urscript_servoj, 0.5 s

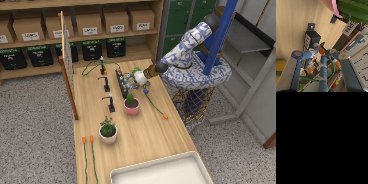R joints -90 39 -59 122 -44 16 103, 520 189 83, 71 -26 -66, 63 -17 75, 17, tips 0 -19 147, 10 12 147, -10 11 147. Torso joints 494. Base. Camera 752 1067 953, -23 -66 -71, -96 28 5
servoj([-1.5647, 0.6815, -1.0218, 2.1286, -0.7755, 0.2740, 1.7997])
rq_move(224)
set_thumb([0.000, -0.019, 0.147])
set_index([0.010, 0.012, 0.147])
set_middle([-0.010, 0.011, 0.147])
set_torso([0.494])
set_base([0.000, 0.000, 0.0000])

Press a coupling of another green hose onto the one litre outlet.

servoj([-1.5548, 0.6968, -1.0143, 2.1285, -0.7707, 0.2590, 1.8015])
rq_move(248)
set_index([0.004, 0.006, 0.144])
set_middle([-0.002, 0.006, 0.143])
